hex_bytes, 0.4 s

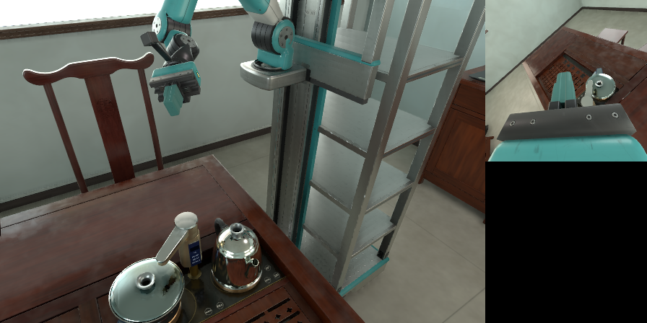R -141 271 588, 2 29 -96, -97 23 5, 0. Camera 714, 0 57 82, 100 -1 0

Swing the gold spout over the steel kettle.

5619DBB826FF5DC76FFFC
